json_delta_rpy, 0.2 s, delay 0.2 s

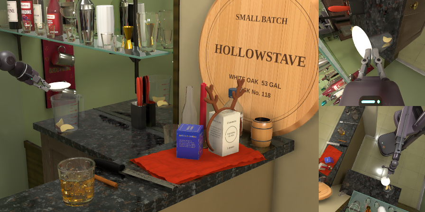R 474 632 223, 50 59 -63, -40 -48 -78, 3. Camera 1233 -1094 674, -17 95 -28, 98 18 0

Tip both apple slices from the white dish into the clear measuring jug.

{"done": true}
